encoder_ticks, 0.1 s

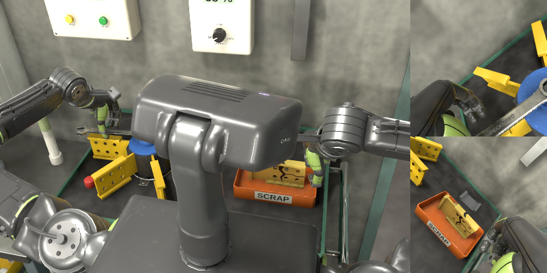R joints 114 51 -84 139 82 -84 75, 354 -120 1143, 1 0 -100, 97 26 1, 14, tips 17 26 107, 18 68 108, 6 43 74, -10 41 66, -21 39 59. L joints 123 76 -119 100 82 -58 27, 502 416 1075, -1 -1 -100, -100 -1 1, 33, tips 16 -19 125, 24 -67 125, 6 -67 125, -10 -40 65, -21 -40 59. Torso joints 459. Base. Camera -322 -123 1762, 75 25 -62, 27 -96 -6
3342,2628,1088,3624,2980,1092,2901,14,17,26,107,18,68,108,6,43,74,-10,41,66,-21,39,59,3450,2918,690,3191,2985,1384,2358,33,16,-19,125,24,-67,125,6,-67,125,-10,-40,65,-21,-40,59,459,0,0,2048

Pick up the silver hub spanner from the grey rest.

3340,2627,1086,3621,2977,1094,2900,14,17,26,107,18,68,108,7,43,74,-10,40,66,-21,40,59,3446,2868,666,3098,3106,1449,2172,17,11,-49,117,24,-67,125,6,-67,125,-10,-41,66,-21,-39,60,459,0,0,2048
